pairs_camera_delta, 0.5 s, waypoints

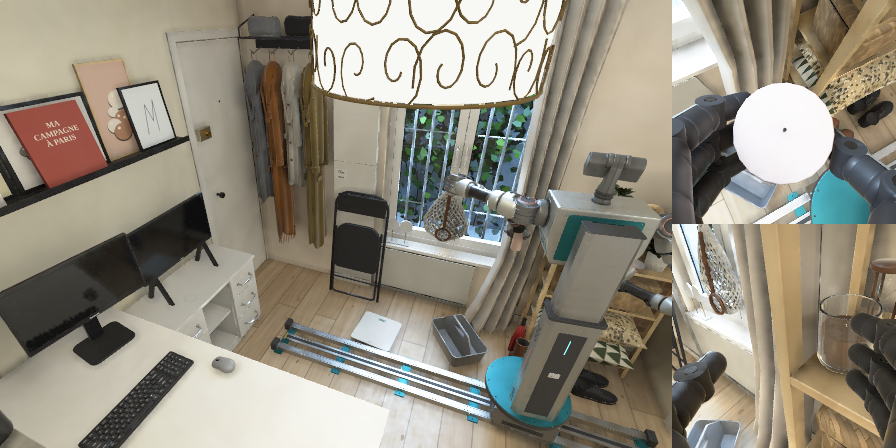R 1354 152 1958, -31 -35 88, 95 -17 27, 88, tips 0 -52 145, 23 54 147, 0 54 147, -23 54 147. L 1036 64 2005, 50 49 72, 60 41 -69, 50, tips 0 33 144, 23 -29 146, 0 -34 146, -23 -29 146. Base. Camera 2060, -1 -86 -51

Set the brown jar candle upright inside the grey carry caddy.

R: position x=+64 y=+9 z=+73 rotation rx=+2.9 ry=-5.2 rz=-2.2 grip=+1 thumb thumb_x=+0 thumb_y=-2 thumb_z=-1 index index_x=+0 index_y=-2 index_z=-1 middle middle_x=+0 middle_y=-2 middle_z=-1 ring ring_x=+0 ring_y=-1 ring_z=-1 | L: position x=+0 y=+0 z=-1 grip=-15 thumb thumb_x=+0 thumb_y=-29 thumb_z=-9 index index_x=+0 index_y=+16 index_z=-4 middle middle_x=+0 middle_y=+17 middle_z=-4 ring ring_x=+0 ring_y=+16 ring_z=-4 | base forward=+0 left=+0 turn_left=+0.0
